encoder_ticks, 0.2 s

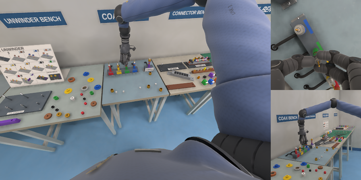R joints 114 19 -120 86 -69 29 9, 840 -65 96, -7 5 -100, -84 54 9, 0, tips 0 -13 155, 15 10 157, -15 6 157. Torso joints 554. Base. Camera 128 -18 566, 63 -11 -76, -18 -98 0
3347,2263,685,3030,1262,2376,2149,0,0,-13,155,15,10,157,-15,6,157,554,0,0,2048

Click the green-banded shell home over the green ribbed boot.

3345,2261,686,3028,1259,2379,2148,0,0,-9,156,15,5,157,-15,4,158,552,0,0,2048
